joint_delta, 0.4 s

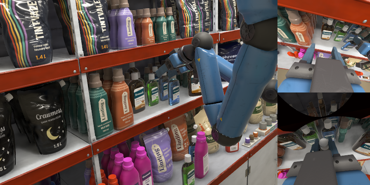R joints -29 36 86 -11 -61 11, 735 96 516, 84 26 -47, 30 -96 0, 31. L joints -4 16 145 -20 -105 8, 532 257 587, 79 27 -54, 33 -95 0, 58. Torso joints 800. Base. Camera -385 762 810, 89 -37 -28, -40 -91 -8

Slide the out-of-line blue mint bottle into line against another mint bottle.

R500502502501496499491
